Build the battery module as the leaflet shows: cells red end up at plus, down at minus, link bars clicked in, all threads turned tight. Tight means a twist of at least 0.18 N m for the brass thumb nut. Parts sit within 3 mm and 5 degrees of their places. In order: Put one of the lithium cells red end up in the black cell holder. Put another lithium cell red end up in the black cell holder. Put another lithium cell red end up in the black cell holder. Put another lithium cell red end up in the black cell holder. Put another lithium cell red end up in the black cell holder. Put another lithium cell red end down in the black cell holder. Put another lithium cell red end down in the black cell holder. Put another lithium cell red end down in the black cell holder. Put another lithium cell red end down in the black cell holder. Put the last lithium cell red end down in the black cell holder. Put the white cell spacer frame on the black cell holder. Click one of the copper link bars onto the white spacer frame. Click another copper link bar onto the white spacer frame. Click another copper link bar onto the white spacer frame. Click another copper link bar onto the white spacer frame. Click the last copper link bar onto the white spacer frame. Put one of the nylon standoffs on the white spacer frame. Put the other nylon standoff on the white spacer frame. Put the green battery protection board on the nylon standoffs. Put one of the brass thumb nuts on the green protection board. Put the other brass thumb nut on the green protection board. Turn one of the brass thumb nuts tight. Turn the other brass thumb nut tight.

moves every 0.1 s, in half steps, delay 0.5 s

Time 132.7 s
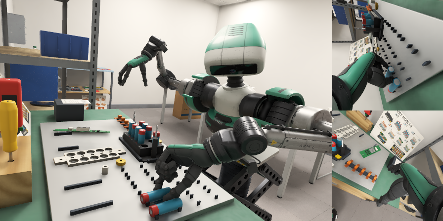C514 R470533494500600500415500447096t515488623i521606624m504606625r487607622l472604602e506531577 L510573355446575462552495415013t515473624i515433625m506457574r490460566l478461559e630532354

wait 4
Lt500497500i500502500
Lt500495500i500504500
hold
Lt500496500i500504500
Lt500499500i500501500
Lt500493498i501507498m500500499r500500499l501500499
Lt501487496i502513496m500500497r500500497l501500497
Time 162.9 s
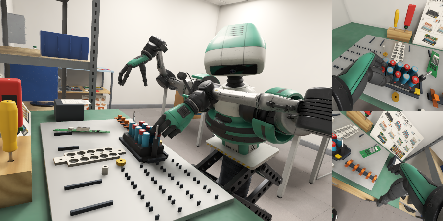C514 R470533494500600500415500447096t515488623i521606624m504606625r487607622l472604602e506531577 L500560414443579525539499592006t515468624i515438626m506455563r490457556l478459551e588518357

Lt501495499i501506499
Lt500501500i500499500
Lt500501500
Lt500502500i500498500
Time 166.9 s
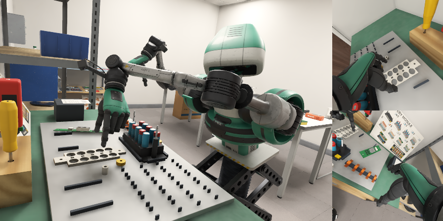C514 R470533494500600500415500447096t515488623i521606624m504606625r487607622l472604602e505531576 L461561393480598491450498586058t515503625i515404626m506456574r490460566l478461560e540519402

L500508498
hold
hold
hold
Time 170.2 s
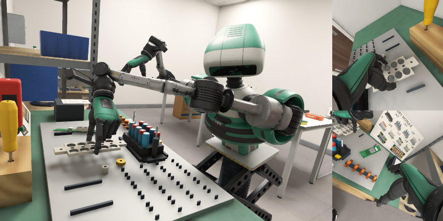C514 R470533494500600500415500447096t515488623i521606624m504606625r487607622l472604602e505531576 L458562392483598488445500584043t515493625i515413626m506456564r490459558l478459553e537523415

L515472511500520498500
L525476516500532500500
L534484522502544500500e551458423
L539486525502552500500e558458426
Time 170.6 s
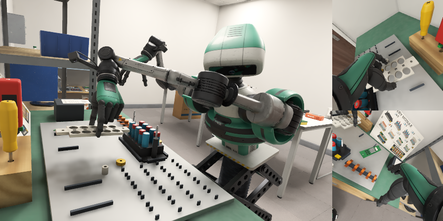C514 R470533494501600500415500447096t515488623i521606624m504606625r487607622l472604602e505531576 L460552393482598489452501587044t515493625i515413626m506455563r490458556l478458551e540517407

L542490529500556500500e557472430
L543492531500558500500e558482434
L543488531500558500500
L543492532501558498500
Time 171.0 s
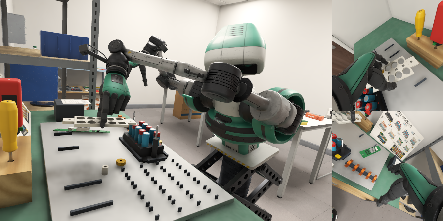C514 R470533494501600500415500447096t515488623i521606624m504606625r487607622l472604602e506531577 L464547396480598492470501595044t515493625i515413626m506455563r490458556l478458551e547509394

L543490531502558500500
L540492529500558500500
L540492529500558500500
L541492531500558500500
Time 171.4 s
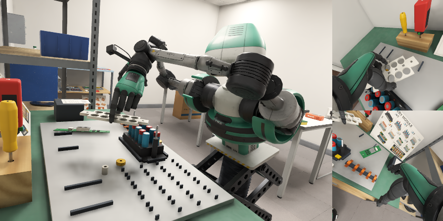C514 R470533494501600500415500447096t515488623i521606624m504606625r487607622l472604602e506531577 L473545402479598501512501599044t515493625i515413626m506455563r490458556l478458551e560504380

L541492531500556500500
L535502524500548500500
L525514518502536500500
L513516511501520498500
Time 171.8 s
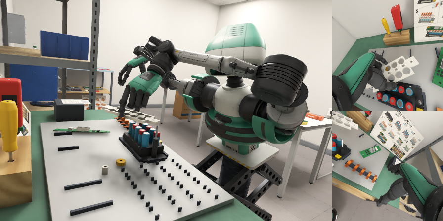C514 R470533494501600500415500447096t515488623i521606624m504606625r487607622l472604602e506531577 L482544409482598510553501585044t515493625i515413626m506455563r490458556l478458551e571506369

L505512503500508498500
hold
L500502500
hold
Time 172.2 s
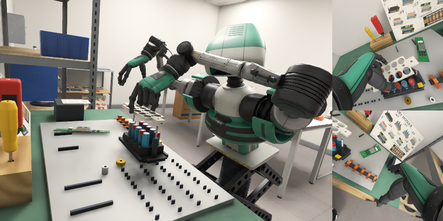C514 R470533494500600500415500447096t515488623i521606624m504606625r487607622l472604602e506531577 L491544415487598516581501558044t515493625i515413626m506455563r490458556l478458551e579511362

hold
hold
L500500502
L499500504499498496500
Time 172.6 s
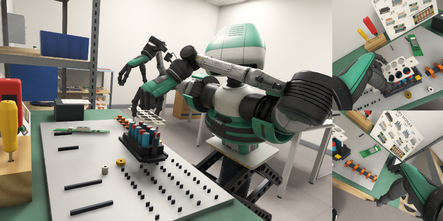C514 R470533494500600500415500447096t515488623i521606624m504606625r487607622l472604602e506531577 L492546416489598517585500553044t515493625i515413626m506455563r490458556l478458551e580512362

L497502505500498494500
L497502503
L500504500
L502506500
L502506500
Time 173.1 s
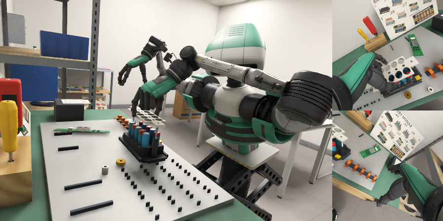C514 R470533494500600500415500447096t515488623i521606624m504606625r487607622l472604602e506531577 L492546417490598517585499553044t515493625i515413626m506455563r490458556l478458551e579512362

L500508500
L500510500
L500510500
L500510500
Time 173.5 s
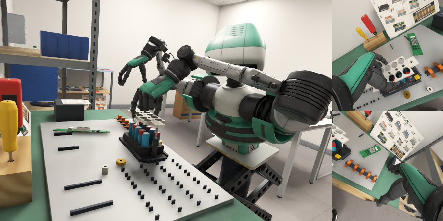C514 R470533494500600500415500447096t515488623i521606624m504606625r487607622l472604602e506531577 L491547417492598517585498553044t515493625i515413626m506455563r490458556l478458551e578512362

L500510502
L500510502
L500510500
L502510500
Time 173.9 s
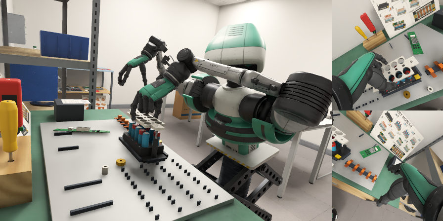C514 R470533494500600500415500447096t515488623i521606624m504606625r487607622l472604602e506531577 L491550417492598517584498553044t515493625i515413626m506455563r490458556l478458551e578513362

L502510500
L500510500
L500510500e500498500
L500510500e500496502
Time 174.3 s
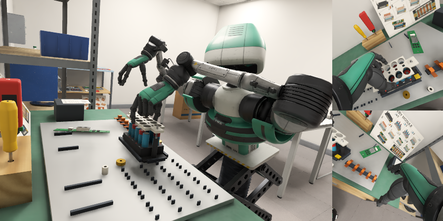C514 R470533494500600500415500447096t515488623i521606624m504606625r487607622l472604602e506531577 L491552417492598517584498553044t515493625i515413626m506455563r490458556l478458551e578514362

L500508500
L500510500
L502510500
L502508500
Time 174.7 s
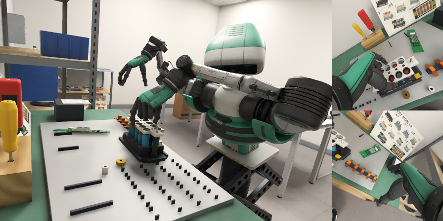C514 R470533494500600500415500447096t515488623i521606624m504606625r487607622l472604602e506531577 L491555417492598517585498553044t515493625i515413626m506455563r490458556l478458551e578515362

L500504500
hold
hold
hold
